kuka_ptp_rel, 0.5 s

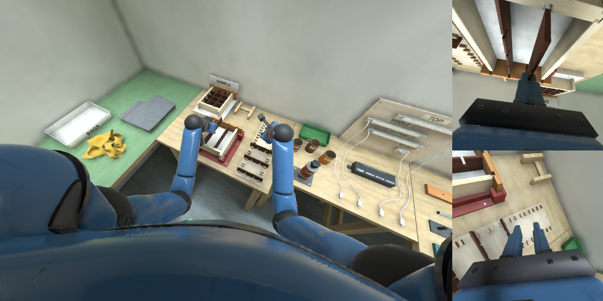R joints -13 13 112 0 -85 130, 610 -96 159, 63 14 -77, 71 -50 49, 25. L joints 1 11 108 12 -81 -16, 620 180 126, 61 -19 -77, 29 96 0, 4. Torso joints 728. Base. Camera 97 13 771, 51 10 -85, 19 -98 0

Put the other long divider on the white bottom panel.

L: PTP_REL {A1 0.05, A2 -0.77, A3 -1.26, A4 0.11, A5 1.98, A6 -0.47}
L: GRIP(0.0)
